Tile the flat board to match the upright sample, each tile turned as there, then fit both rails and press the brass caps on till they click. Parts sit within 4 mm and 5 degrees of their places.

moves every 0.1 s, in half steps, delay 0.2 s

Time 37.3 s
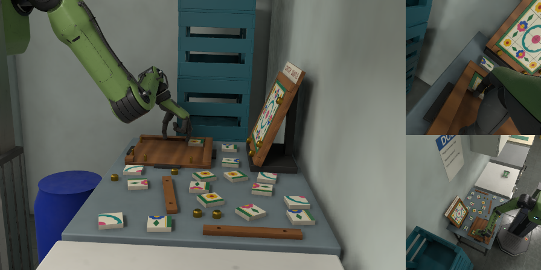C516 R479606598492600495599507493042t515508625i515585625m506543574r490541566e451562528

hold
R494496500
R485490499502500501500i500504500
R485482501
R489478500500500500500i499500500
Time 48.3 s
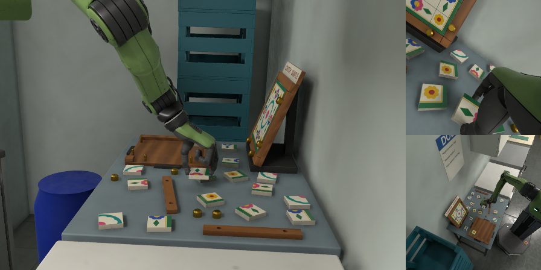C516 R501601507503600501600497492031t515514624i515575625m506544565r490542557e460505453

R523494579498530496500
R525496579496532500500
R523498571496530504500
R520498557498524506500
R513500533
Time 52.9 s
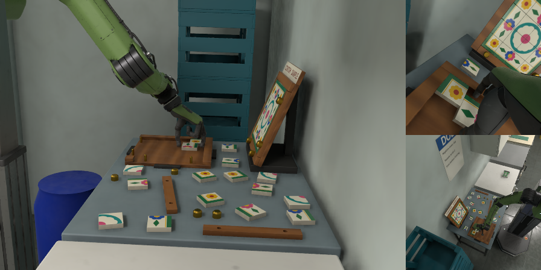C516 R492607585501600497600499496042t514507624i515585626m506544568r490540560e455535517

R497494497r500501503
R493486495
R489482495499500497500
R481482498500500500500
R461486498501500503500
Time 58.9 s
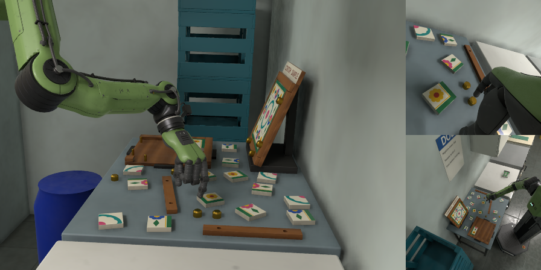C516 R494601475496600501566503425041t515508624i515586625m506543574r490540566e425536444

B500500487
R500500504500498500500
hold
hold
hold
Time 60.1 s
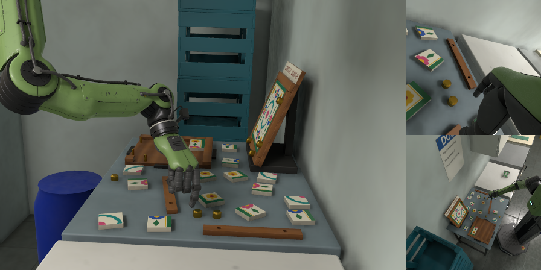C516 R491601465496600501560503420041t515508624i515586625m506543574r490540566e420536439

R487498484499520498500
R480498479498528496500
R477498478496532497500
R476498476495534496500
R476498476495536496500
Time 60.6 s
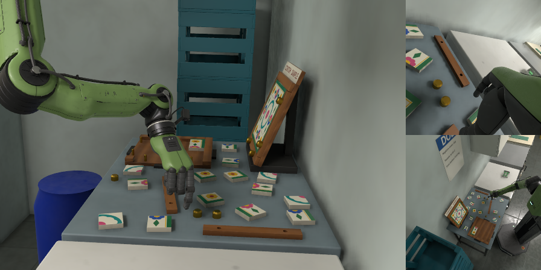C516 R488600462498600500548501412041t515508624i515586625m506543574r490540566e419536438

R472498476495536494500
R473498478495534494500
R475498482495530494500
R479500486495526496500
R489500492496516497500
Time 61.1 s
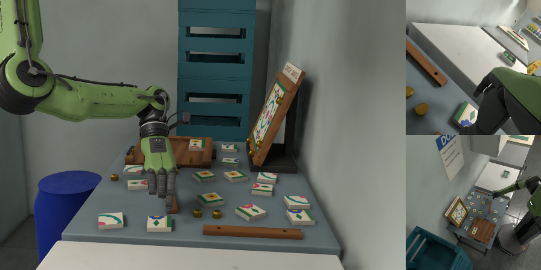C516 R482600456503600496520496402041t515508624i515586625m506543574r490540566e418536438

hold
hold
R500500500
R499504498
R497526495503502501500
R495548491505504502500
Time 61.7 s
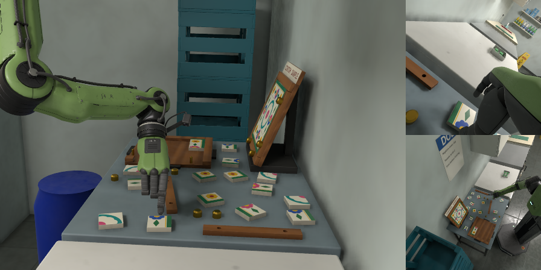C516 R480600454504600494510494401041t515508624i515586625m506543574r490540566e418537439

R496552493505504502500
R499540498505502502500
R501520502
R501506502
R500500500
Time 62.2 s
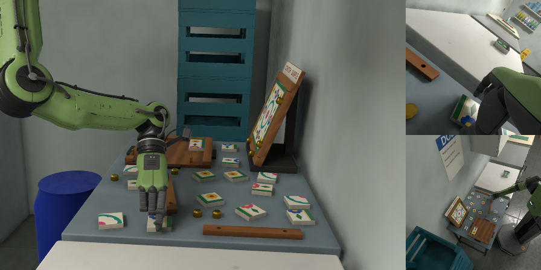C516 R479609453503600497508497400041t515508624i515586625m506543574r490540566e416539442

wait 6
Rt500505500i500493500
hold
Rt500505500
Rt500504500i500495500
Rt500503500
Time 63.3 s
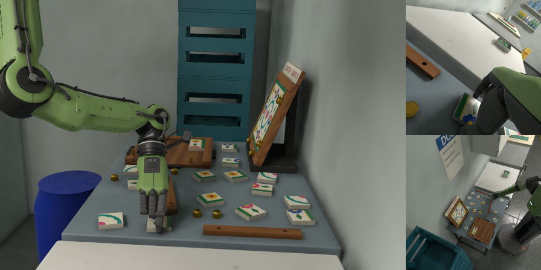C516 R479610453503600498508498400036t515511624i515581625m506543574r490540566e416539442

Rt500503500i500501500
Rt501506500i501494500r500500499
Rt501514498i501485498m500500497r500500497
Rt502520496i502478496
Rm500500497r500500497
R500496500t502522496i503478496m500500497r500500497
R500492500m500500497
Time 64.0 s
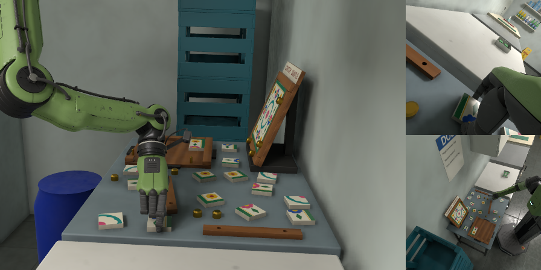C516 R479610453503600498508498400029t515516624i515577625m506543571r490540563e417539442

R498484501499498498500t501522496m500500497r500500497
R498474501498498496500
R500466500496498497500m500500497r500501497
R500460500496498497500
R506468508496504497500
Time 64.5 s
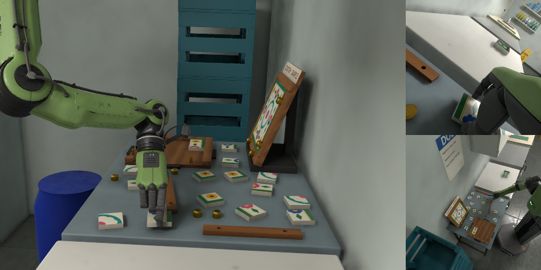C516 R479606453505600497509496400029t514516624i516577625m506543567r490540559e416538440

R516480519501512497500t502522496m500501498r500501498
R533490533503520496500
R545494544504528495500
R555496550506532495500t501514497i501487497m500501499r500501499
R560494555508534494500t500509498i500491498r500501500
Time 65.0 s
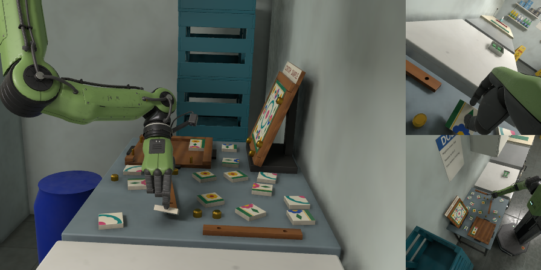C516 R484601457507600496499496400003t516533621i518558622m506544564r490542556e420538442

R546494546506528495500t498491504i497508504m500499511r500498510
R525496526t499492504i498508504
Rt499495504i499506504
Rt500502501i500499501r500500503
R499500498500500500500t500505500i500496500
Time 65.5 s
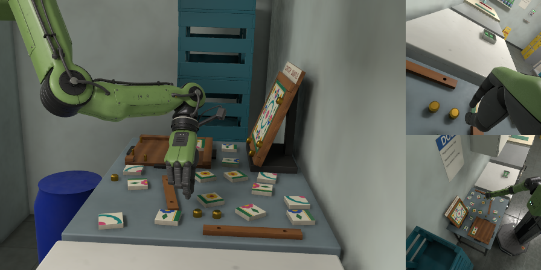C516 R495600467510600498478501402004t515532624i516560625m506543573r490540565e431542458

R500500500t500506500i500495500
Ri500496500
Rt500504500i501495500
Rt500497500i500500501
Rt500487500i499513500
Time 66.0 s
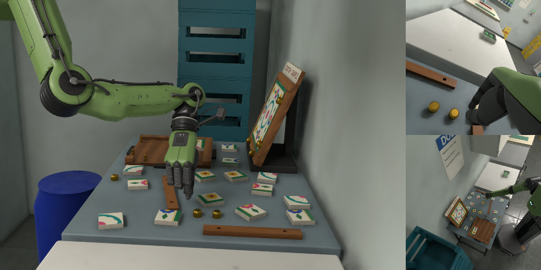C516 R495600467510600498478501402000t515539624i516555626m506543574r490540566e431542458

Rt500479500i499522499
Rt500474500i499528499
Rt500480500
Ri500511500
hold
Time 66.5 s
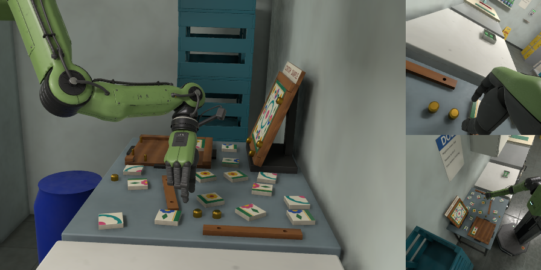C516 R494600467510600498478501402030t515516625i515579626m506544574r490540566e431542458

hold
hold
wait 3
R501500497501490497500
R502500495504478495500
R503500492505468493500
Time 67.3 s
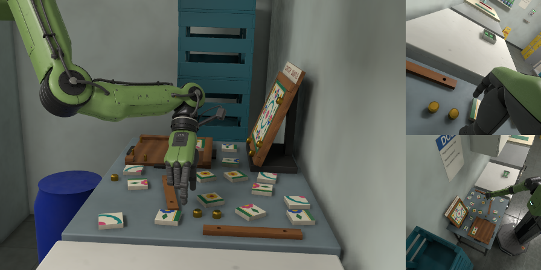C516 R494600467510600498478501402041t515508625i515585626m506544574r490540566e431542458

R503500492504464491500
R503500492504462491500
R501500493504462491500
R500502496504462491500
R500500496504462491500
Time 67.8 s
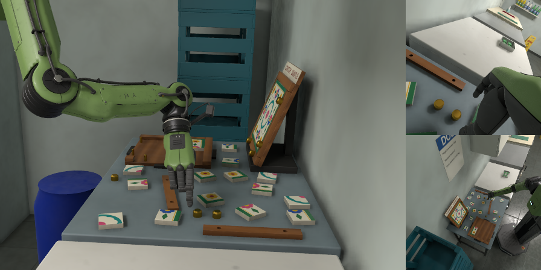C516 R495600465515599505504505400041t515508625i515585626m506544574r490540566e426540448

R498500496504462491500
R498500496504462491500
R496502497504460491500
R494502497504460491500
R492500497505462493500
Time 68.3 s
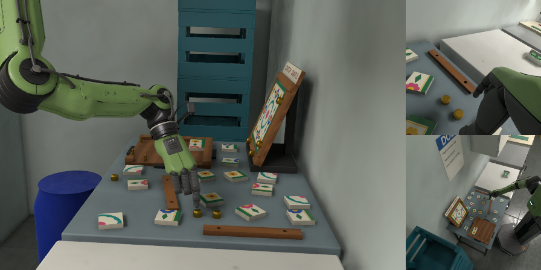C516 R495600465520597514538506408041t515508625i515585626m506544574r490540566e419535437

R492500497503462494500
R492500497503460494500
R489502497506460495500
R489502497506460495500
R489502497507462496500
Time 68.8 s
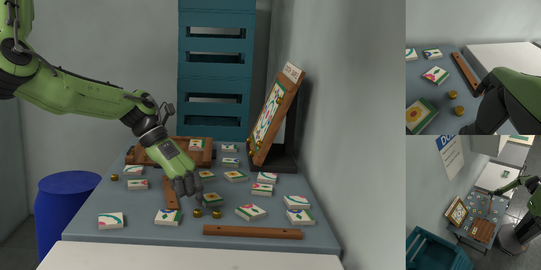C516 R494600464519595524568505427041t515508625i515585626m506544574r490540566e416525425

R487500496505462497500
R486500494506460499500
R486498494506460499500
R485500492509462500500
R482500491509462500500
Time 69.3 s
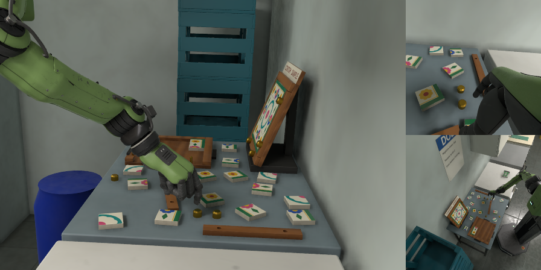C516 R490600464511593535589506455041t515508625i515585626m506544574r490540566e417514416

R480500488507462501500
R480498488507464501500
R480500488507470501500
R486500491505482502500
hold
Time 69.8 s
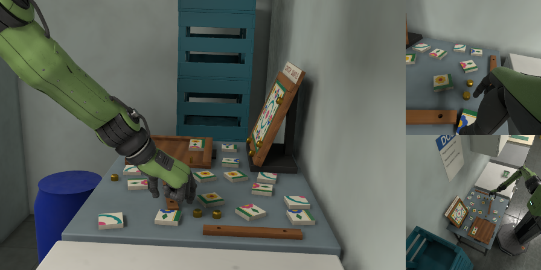C516 R485600461498590543599509487041t515508625i515585626m506544574r490540566e421503412

hold
hold
R499526498501504493500
R498552496504506487500
R496556497504506487500
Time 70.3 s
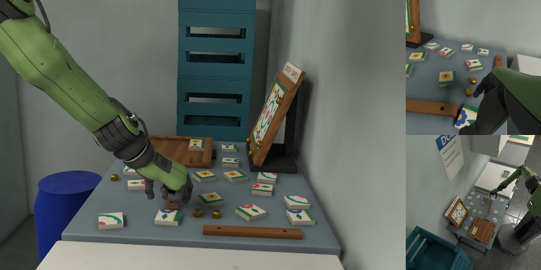C516 R484600460494589544599510495041t515508625i515585626m506544574r490540566e422501411

R498540501503504492500
R501522502
R501510502499502498500
hold
hold
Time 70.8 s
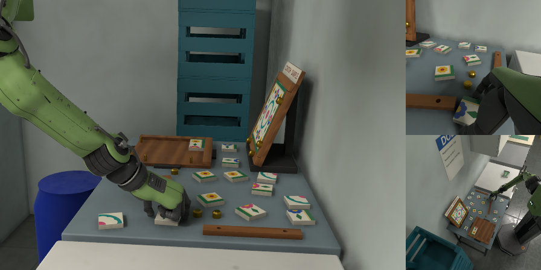C516 R483610460503588547600502491041t515508625i515585626m506544574r490540566e412516417

Rt500504500i499497500
Rt500505500i499496500
hold
Rt500504500i500496500
hold
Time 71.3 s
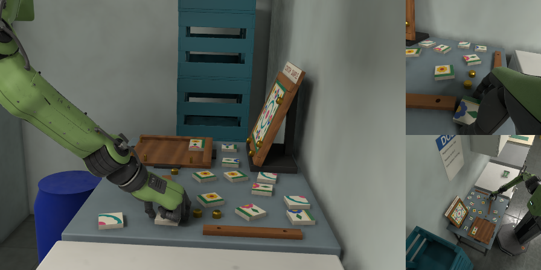C516 R484611460503589546600501491038t515511625i515584626m506544574r490540566e412517417

Rt500503500i500496500
Rt500503500i500496500
Rt500503500i500496500
Rt500504500i500495500
Rt500499500i500499500
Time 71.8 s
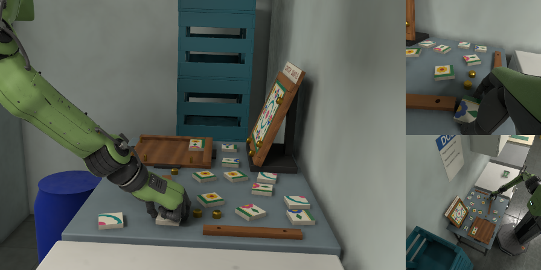C516 R484611460503589546600501491032t515515625i515581626m506544574r490540566e412517417

Rt501507499i501492499m500500499r500500499
Rt501515497i501484497m500500497r500500497
Rt502522495i502478496
R497494499501498502500m500500497r500500497
R496488497t502523495i502478496m500500497r500500497
R499476498500496504500m500500497
R500468500498496505500m500500497r500500497
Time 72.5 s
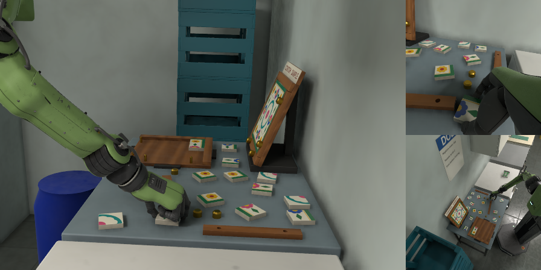C516 R484610460502589546600502492028t515518624i515579625m506544571r490540563e412516417

R503462501497496508500
R503460505497496508500m500500497r500501497
R508468520500500504500
R515478542499506498500t501522495m500500497r500501498
R520478564499514494500
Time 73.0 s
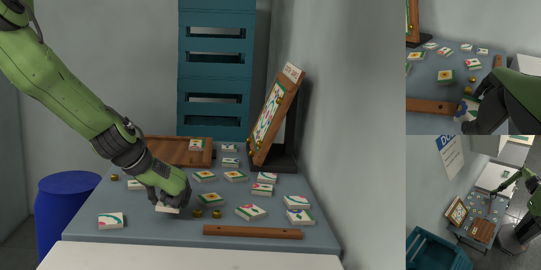C516 R484602460496589545600507495028t515518624i515579625m506544566r490541558e419506412

R524472577500518491500m500501498r500501498
R526464586500520491500
R528460589500520491500
R529454586500520491500
R531450585501520493500
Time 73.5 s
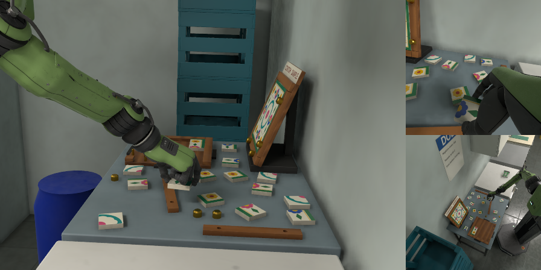C516 R490595478507589545598502481029t514518624i515579625m506545563r490542556e418512415

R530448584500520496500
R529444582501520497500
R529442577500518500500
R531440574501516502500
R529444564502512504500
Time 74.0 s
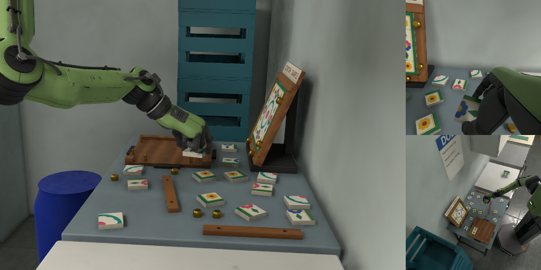C516 R498582499519589542593498464029t514518624i515579625m506545563r490542556e416530430

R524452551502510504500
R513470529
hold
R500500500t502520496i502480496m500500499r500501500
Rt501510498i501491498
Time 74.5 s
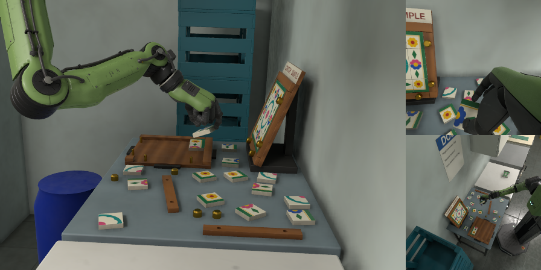C516 R504571512520589541590500456008t515531622i517564623m506545563r490542556e422541447

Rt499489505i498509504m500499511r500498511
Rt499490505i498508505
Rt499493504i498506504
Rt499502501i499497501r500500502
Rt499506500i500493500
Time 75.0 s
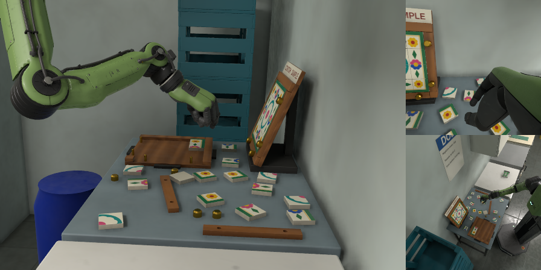C516 R504571511520589541590500456006t515532624i516563626m506543573r490540565e422541448

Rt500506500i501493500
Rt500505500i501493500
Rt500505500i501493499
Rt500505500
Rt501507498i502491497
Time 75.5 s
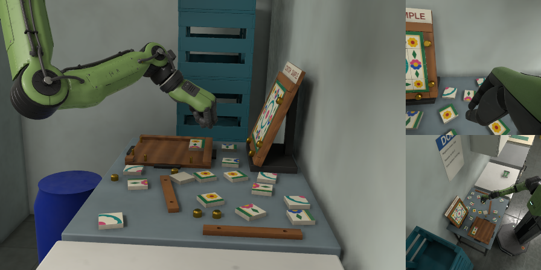C516 R504571511520589541590500456000t515539625i516555626m506544574r490540566e422541448

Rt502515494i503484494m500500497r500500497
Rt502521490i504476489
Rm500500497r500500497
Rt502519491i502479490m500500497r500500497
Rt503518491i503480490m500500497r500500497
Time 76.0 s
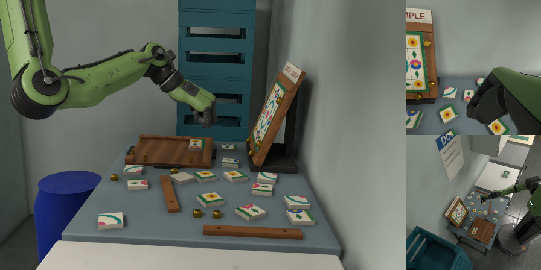C516 R504571511520589541590500456000t514542624i518550625m506544571r490540563e422541448

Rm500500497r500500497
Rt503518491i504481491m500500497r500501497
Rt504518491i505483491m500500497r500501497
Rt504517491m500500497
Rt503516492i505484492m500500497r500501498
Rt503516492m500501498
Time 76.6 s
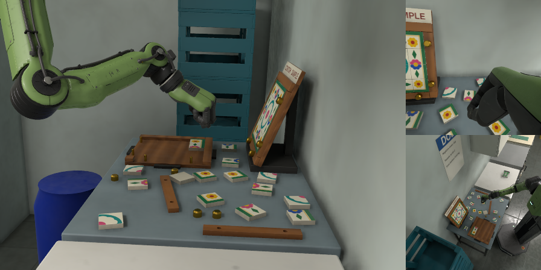C516 R504571511520589541590500456000t513541623i517549625m506544566r490541558e422541448

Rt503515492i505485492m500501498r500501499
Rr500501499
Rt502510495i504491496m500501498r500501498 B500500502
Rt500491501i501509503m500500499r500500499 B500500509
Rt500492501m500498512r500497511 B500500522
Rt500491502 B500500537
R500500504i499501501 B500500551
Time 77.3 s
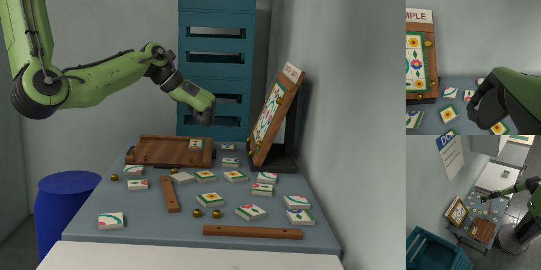C516 R504571512520589542590500457000t514540621i520550624m506545562r490543555e422541448

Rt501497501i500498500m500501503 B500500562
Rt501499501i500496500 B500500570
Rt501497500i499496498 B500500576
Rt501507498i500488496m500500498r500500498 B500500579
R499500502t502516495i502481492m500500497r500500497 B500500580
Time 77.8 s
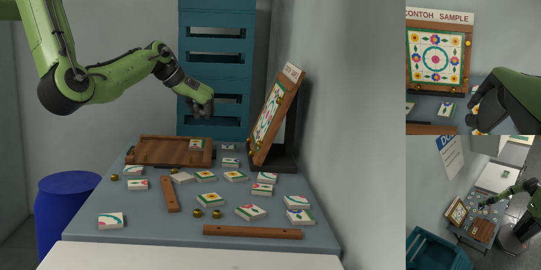C516 R501571539512589545597500474004t514531623i518555627m506543574r490540566e432541461

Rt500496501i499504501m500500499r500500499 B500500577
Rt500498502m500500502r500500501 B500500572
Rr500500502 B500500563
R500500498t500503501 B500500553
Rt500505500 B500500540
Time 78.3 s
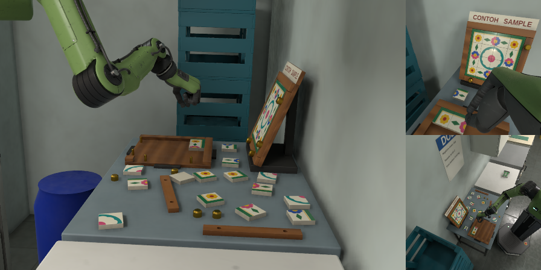C516 R488571576499589546600500501000t514531623i517548625m506543573r490540565e443541482

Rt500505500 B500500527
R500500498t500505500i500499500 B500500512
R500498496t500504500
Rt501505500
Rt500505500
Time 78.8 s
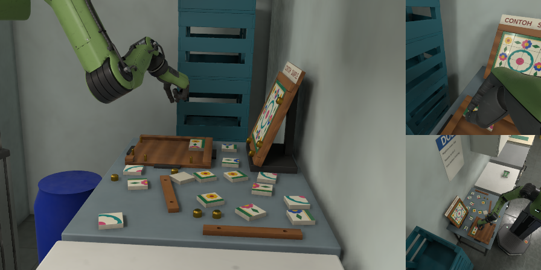C516 R478571592494589546599500514000t515536624i517552626m506544575r490540566e446541493

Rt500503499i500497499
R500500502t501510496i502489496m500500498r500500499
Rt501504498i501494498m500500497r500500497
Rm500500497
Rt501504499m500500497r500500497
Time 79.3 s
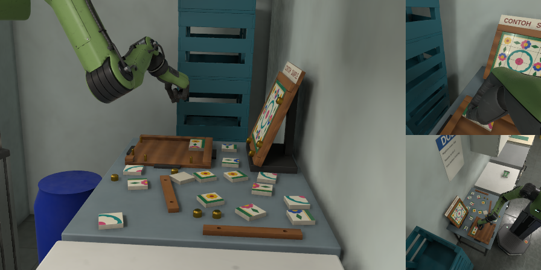C516 R478571591494589546599500514000t515540624i517551625m506544574r490540566e446541492

R500500500m500500497r500501497
Rm500500497
R500502498498496498500t500502499i500499499
R501510492497488492500t500489501i499512502m500500501r500500502
R502518484495478487500t500474501i498526502m500500505r500499504
R505524478494472483500t500470500i498532500m500500506r500499505
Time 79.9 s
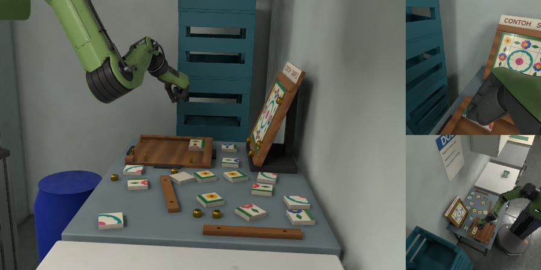C516 R478571591494589546599499514000t515540624i517551625m506544569r490541561e446541492

R505524476492470481500t500478499i499524498m500500502
R503524476492468481500m500500501
R503524476492468481500
R503524474492466481500i500501500
R503524474492466481500
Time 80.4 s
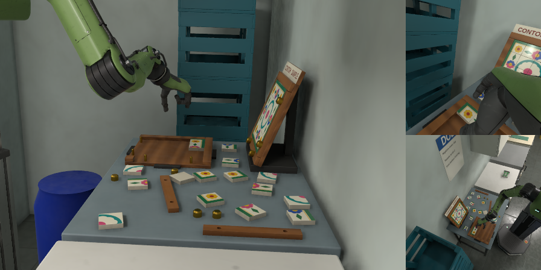C516 R480576586497592539592487538040t515509624i515585625m507544573r490540566e449536483

R503524474492466481500
R503522474492468481500t500501500
R503522472492468481500
R503522470492468481500
R503522470492466481500
